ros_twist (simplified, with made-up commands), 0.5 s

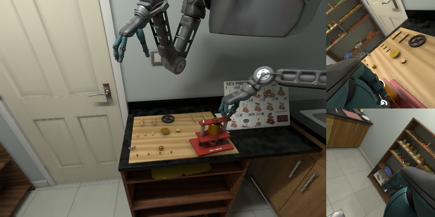R 411 -205 1341, 0 0 -100, 100 0 0, 96, tips 15 -12 123, 21 106 124, 4 106 125, -13 107 122. L 63 30 1058, 0 1 -100, -78 62 0, 7, tips 16 -35 124, 23 -58 125, 7 -57 125, -10 -40 63. Base. Camera 669 349 1465, -49 -70 -51, -81 58 -2

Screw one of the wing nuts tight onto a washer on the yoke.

right_twist: {linear: {x: 0.000, y: 0.000, z: 0.000}, angular: {x: 0.00, y: 0.00, z: 0.00}}
right_gripper: {position: 0.096}
right_thumb: {thumb_x: 0.000, thumb_y: 0.000, thumb_z: 0.000}
right_index: {index_x: 0.000, index_y: 0.000, index_z: 0.000}
right_middle: {middle_x: 0.000, middle_y: 0.000, middle_z: 0.000}
right_ring: {ring_x: 0.000, ring_y: 0.000, ring_z: 0.000}
left_twist: {linear: {x: -0.002, y: 0.001, z: 0.000}, angular: {x: -0.01, y: 0.01, z: -1.84}}
left_gripper: {position: 0.000}
left_thumb: {thumb_x: 0.000, thumb_y: 0.000, thumb_z: 0.000}
left_index: {index_x: 0.001, index_y: 0.003, index_z: -0.001}
left_middle: {middle_x: -0.001, middle_y: 0.002, middle_z: -0.001}
left_ring: {ring_x: 0.000, ring_y: -0.001, ring_z: -0.009}
cmd_vel: {linear: {x: 0.000, y: 0.000}, angular: {z: 0.000}}
